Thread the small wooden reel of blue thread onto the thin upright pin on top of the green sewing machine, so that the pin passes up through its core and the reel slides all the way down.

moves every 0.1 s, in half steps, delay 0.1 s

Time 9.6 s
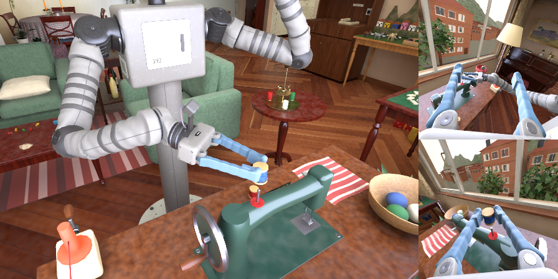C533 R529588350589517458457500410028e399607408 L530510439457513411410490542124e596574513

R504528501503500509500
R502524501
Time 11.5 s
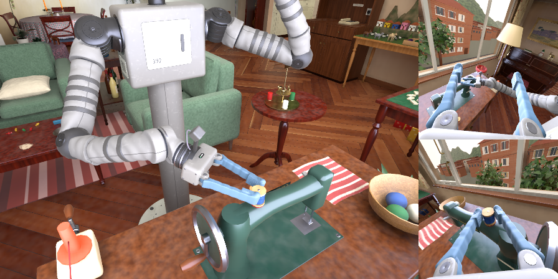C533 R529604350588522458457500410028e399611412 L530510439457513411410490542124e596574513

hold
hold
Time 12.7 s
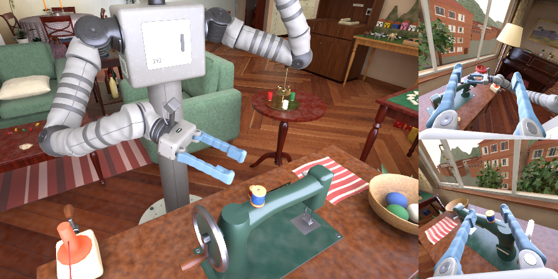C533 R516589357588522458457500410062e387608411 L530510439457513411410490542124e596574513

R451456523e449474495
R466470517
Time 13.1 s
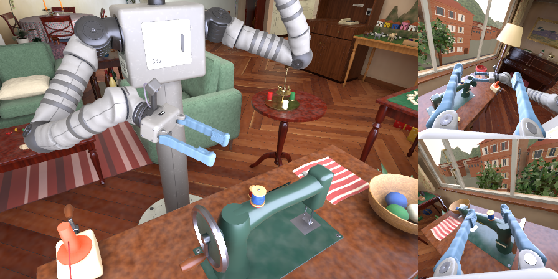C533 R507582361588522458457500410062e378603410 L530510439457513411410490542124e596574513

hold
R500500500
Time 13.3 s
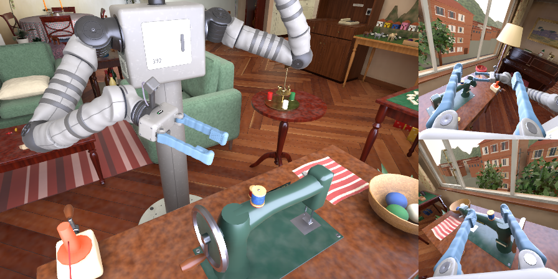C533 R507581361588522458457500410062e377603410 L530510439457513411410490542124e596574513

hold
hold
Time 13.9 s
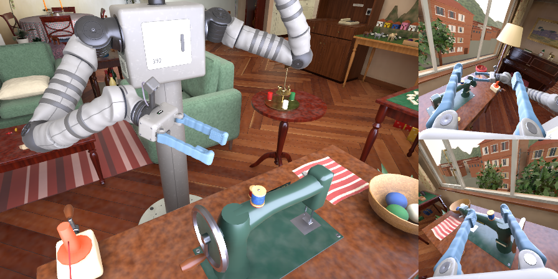C533 R507581361588522458457500410062e377603410 L530510439457513411410490542124e596574513

hold
hold
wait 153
done
